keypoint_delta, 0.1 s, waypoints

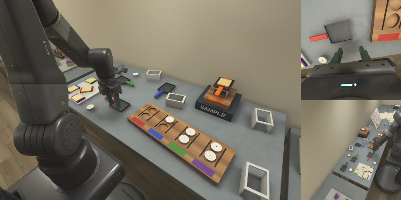R -195 441 538, 1 100 0, 73 -1 -69, 54. Base. Camera 512, -3 62 78, 100 5 0

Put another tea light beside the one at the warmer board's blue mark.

R425500524497500501498502501 B500500500
